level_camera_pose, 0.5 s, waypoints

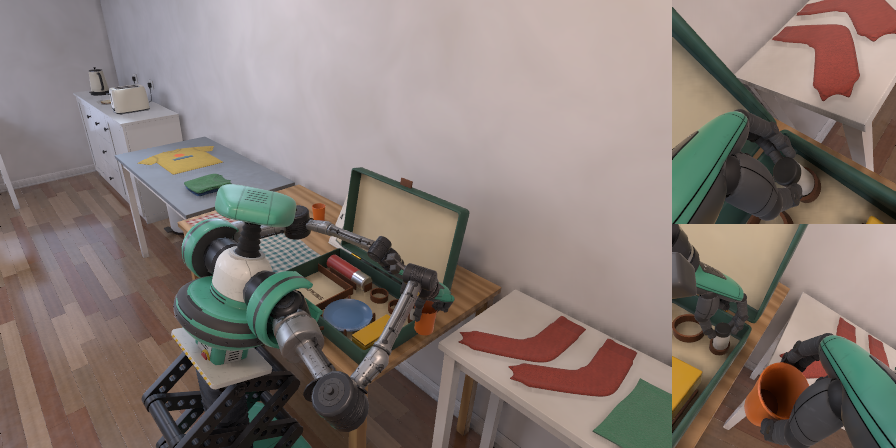R 238 789 981, -11 98 14, 76 -1 65, 52, tips 15 13 124, 23 80 125, 6 79 125, -10 43 56, -22 42 51. L 244 895 1151, 7 98 -19, -99 4 -16, 28, tips 14 -24 124, 24 -66 125, 6 -68 126, -10 -43 56, -22 -42 51. Base. Camera 973, 0 47 88, 100 1 0
R559697495489598514576499565052t500500500i500500500m500500500r500500500l500500500 L561724538507598481401504484028t500500500i500500500m500500500r500500500l500500500 B500500500

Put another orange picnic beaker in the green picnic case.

R559697496488598514576500565036t500520497i499491499m500490498l501500500 L561711538507598481401504484038t501503500i500494500m500495500r500501505l500502505
